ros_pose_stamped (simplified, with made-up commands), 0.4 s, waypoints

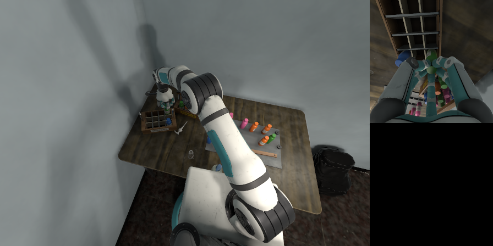R 581 444 140, 0 0 -100, 81 -59 0, 18, tips 0 -16 147, 16 -5 146, 10 15 147, -10 14 147, -16 -5 147. Base. Camera 10 204 923, 51 10 -86, 20 -98 0
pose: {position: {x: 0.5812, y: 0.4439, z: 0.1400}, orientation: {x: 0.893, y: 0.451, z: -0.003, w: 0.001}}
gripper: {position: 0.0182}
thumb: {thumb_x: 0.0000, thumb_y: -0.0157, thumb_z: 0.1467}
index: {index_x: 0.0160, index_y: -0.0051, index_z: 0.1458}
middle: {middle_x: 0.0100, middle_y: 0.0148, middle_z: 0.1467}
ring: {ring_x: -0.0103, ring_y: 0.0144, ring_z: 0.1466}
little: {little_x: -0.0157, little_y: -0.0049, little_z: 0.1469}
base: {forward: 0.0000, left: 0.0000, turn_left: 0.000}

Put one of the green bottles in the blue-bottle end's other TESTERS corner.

pose: {position: {x: 0.5814, y: 0.4435, z: 0.1065}, orientation: {x: 0.893, y: 0.451, z: -0.001, w: 0.000}}
gripper: {position: 0.0030}
thumb: {thumb_x: 0.0000, thumb_y: -0.0019, thumb_z: 0.1389}
index: {index_x: 0.0002, index_y: 0.0005, index_z: 0.1360}
middle: {middle_x: -0.0030, middle_y: -0.0012, middle_z: 0.1347}
ring: {ring_x: 0.0012, ring_y: -0.0016, ring_z: 0.1351}
little: {little_x: 0.0032, little_y: 0.0011, little_z: 0.1358}
base: {forward: 0.0000, left: -0.0001, turn_left: 0.000}
